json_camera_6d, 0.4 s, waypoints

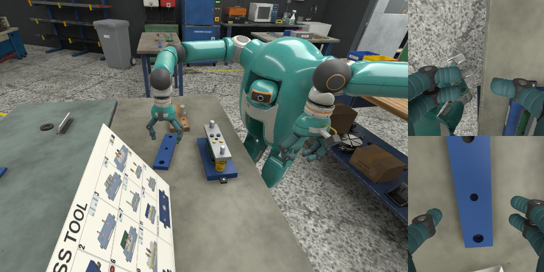R -149 6 821, -3 82 57, 99 8 -6, 79, tips 0 -49 146, 12 48 147, -12 47 147. L 264 65 583, -3 82 58, -98 7 -16, 30, tips 0 24 130, 12 -23 131, -12 -23 131. Base. Camera 553, 3 -82 -57
{"right": {"position": [-0.149, 0.006, 0.821], "rotation": [0.099, -0.568, 0.817, 0.995, 0.082, -0.064], "gripper": 0.079, "thumb": [0.000, -0.049, 0.146], "index": [0.012, 0.048, 0.147], "middle": [-0.012, 0.047, 0.147]}, "left": {"position": [0.264, 0.065, 0.583], "rotation": [0.178, 0.572, -0.801, -0.984, 0.075, -0.164], "gripper": 0.030, "thumb": [0.000, 0.024, 0.130], "index": [0.012, -0.023, 0.131], "middle": [-0.012, -0.023, 0.131]}, "base": [0.000, 0.000, 0.000]}

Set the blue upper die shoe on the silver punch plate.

{"right": {"position": [-0.153, 0.009, 0.826], "rotation": [0.067, -0.570, 0.819, 0.997, 0.066, -0.036], "gripper": 0.080, "thumb": [0.000, -0.049, 0.146], "index": [0.012, 0.048, 0.147], "middle": [-0.012, 0.048, 0.147]}, "left": {"position": [0.264, 0.065, 0.583], "rotation": [0.178, 0.577, -0.797, -0.984, 0.078, -0.163], "gripper": 0.030, "thumb": [0.000, 0.024, 0.130], "index": [0.012, -0.023, 0.131], "middle": [-0.012, -0.024, 0.131]}, "base": [0.000, 0.000, 0.000]}
